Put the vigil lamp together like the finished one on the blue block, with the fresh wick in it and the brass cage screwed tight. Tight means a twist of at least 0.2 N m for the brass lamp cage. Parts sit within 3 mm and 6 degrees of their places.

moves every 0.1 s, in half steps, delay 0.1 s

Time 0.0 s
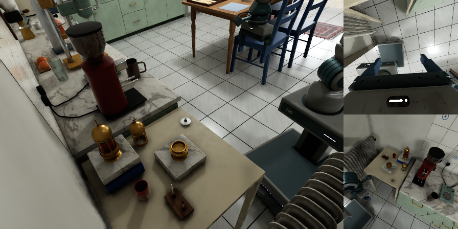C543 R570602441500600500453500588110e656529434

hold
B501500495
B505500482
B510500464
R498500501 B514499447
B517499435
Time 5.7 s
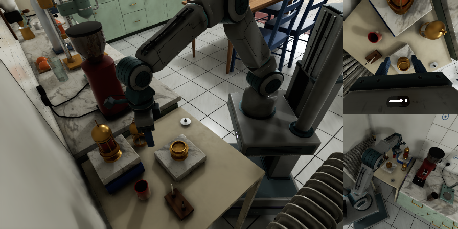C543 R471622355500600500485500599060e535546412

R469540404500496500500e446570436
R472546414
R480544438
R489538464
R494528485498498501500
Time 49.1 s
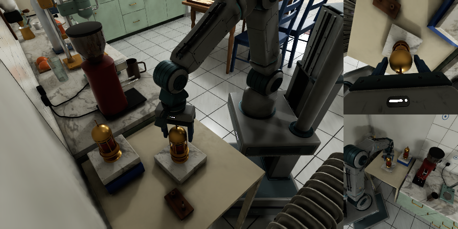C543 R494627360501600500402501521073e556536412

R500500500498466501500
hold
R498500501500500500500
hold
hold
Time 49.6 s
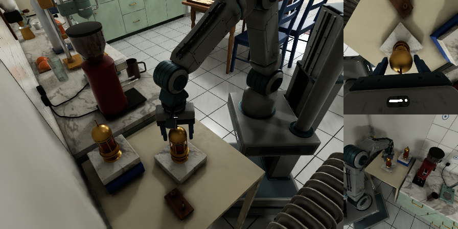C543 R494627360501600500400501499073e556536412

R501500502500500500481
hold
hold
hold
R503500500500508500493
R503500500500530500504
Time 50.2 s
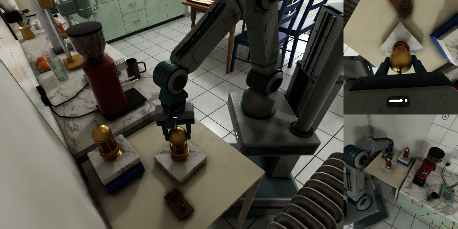C543 R494627360501600500400501499059e556536412

R503500500500556500500
R500500500502580499500
R500500500502594499500
R500500500502598499500
R500500500502598499500
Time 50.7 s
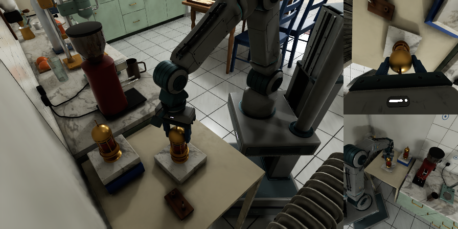C543 R494627360501600500414501550059e557536411

R500500500502598499500
R500500500502598499500
R498500501502600499500
R500500503502600499500
R498500504502598499500
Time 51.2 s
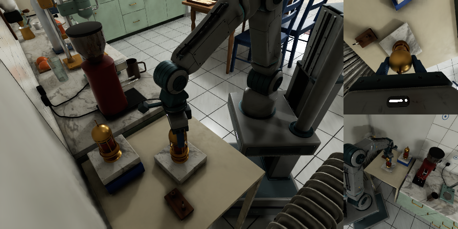C543 R494627360501600499484501599059e559536409

R498500504502598499500
R498500504503600498500
R499500506503596498500
R499500506503588498500
R499500506500578497500
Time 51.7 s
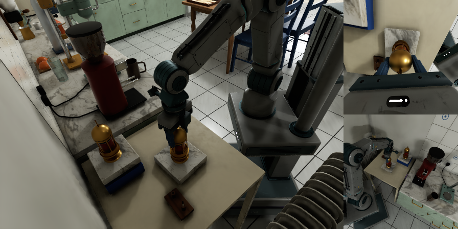C543 R494627359501600499566501575059e560536407

R499500506500564497500
R499500506499552498500
R501500504499540498500
R501500504499534498500
R500498503500532497500
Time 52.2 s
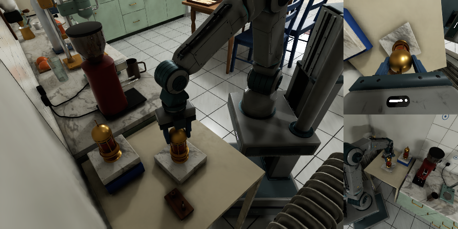C543 R494628359500600498595501530059e562536406

R500498503500528497500
R500498503499520498500
R500498503499514498500
R500498503499512498500
R500498503499512498500
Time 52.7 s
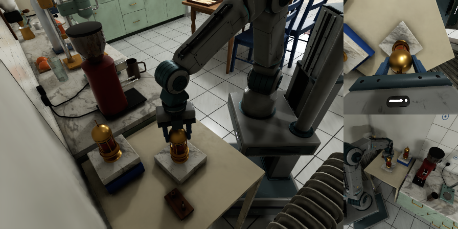C543 R494628359499600498599501510059e562536406

R500498503499512498500
R501500502500498500500
hold
hold
hold
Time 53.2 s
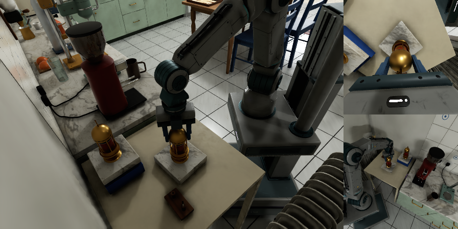C543 R494627359500600497600500508059e562536406

hold
R500500500501498502531
hold
R500500500
R500500500500498500500
R501488502500496500500
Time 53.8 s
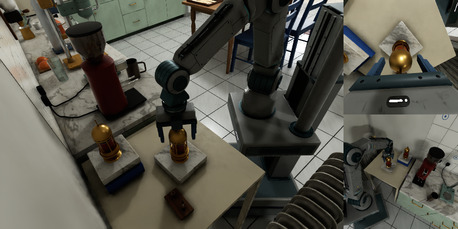C543 R494628359499600498600501508090e562536406

R500468500500490500500
R500442500500482500500
R500422500502472499500
R501414502503464500500
R501414502503460500500
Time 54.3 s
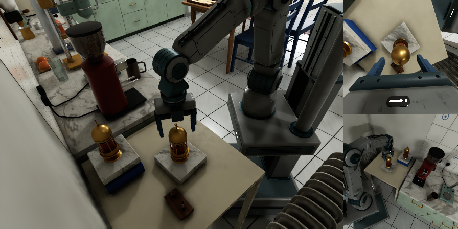C543 R494617359500600498598501521090e564535409

R513422511503460500500
R530432525503462500500
R542448534500468500500
R542470534500478500500
R529488526502488499500
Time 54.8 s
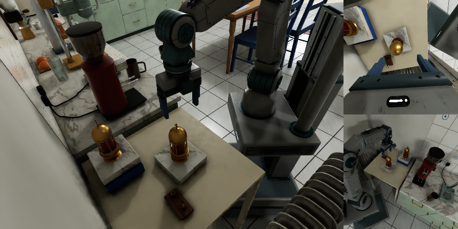C543 R499598363499600500585501552090e569532416

R519496516502494499500
R508498507
R504500502
hold
R500500500
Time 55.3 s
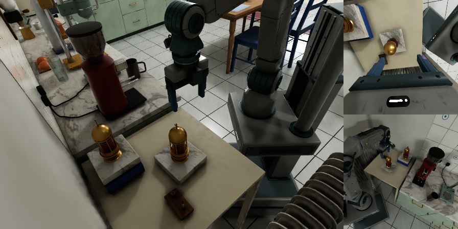C543 R504596367500600500582500557090e573531421

hold
hold
hold
hold
hold
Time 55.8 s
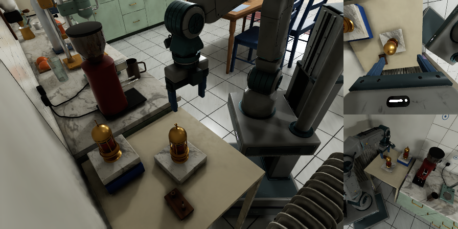C543 R504596367500600500582500557090e573531421

hold
hold
hold
hold
hold
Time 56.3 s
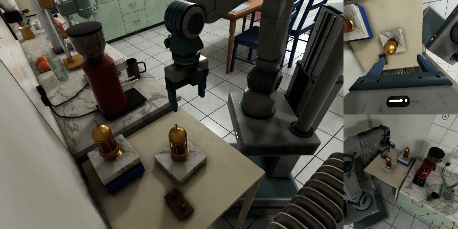C543 R504596367500600500582500557090e573531421

done
